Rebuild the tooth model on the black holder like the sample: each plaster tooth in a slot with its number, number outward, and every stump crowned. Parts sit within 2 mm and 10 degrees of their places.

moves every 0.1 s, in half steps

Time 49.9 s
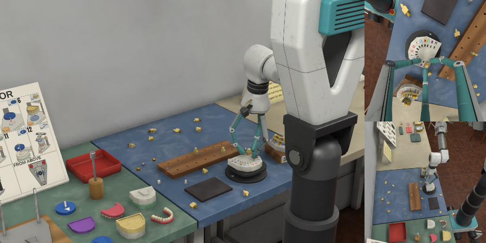C524 R548697637494599509449490585027t500480699i517510699m483510699e633590654

R501482496
R500466497
R497454500501498498500t500502500
R490456510505486496500t500503499e491470508
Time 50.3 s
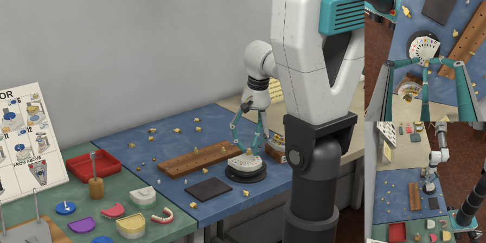C524 R548693637494599509449490585029t500477700i517510699m483510699e634588655

R482468524510470490500t500503499
R467482548519448482500
R453494570525430474500
R444504585527416468500
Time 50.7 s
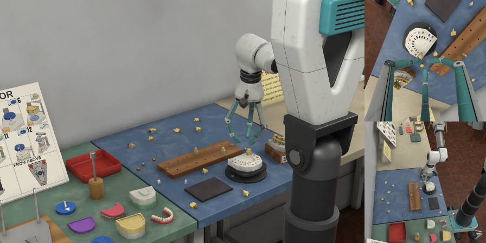C524 R544689645500599516429488569027t500480699i517510699m483510699e625584658

R439510595526410462500e388476514
R436514599525410456500e378470509
R436518602523410452500
R435518604521412448500
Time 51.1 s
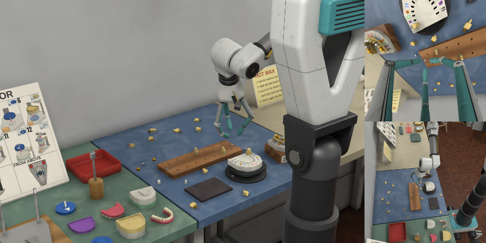C524 R535691662510594532403502524027t500480699i517510699m483510699e605580660

R434520605518414446500e389508485
R435520604516416442500e392520477
R435522604514418438500e398542469
R435522601512418434500e401552461
